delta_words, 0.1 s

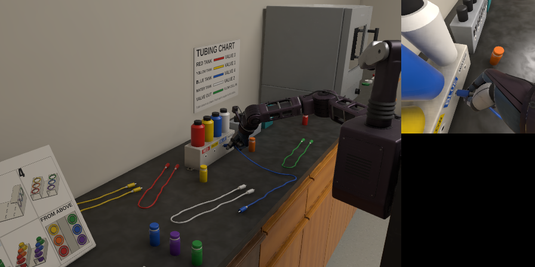R 115 603 1457, -73 68 -2, 47 53 70, 0, tips 9 38 101, 14 43 104, 6 38 52, -8 36 47, -18 35 43. Base. Camera 653, 0 35 94, 100 -1 0

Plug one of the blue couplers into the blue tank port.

R right 1 up 1 away 1 tipaway 0t507519489i505478487m500500501r500500500l500500500
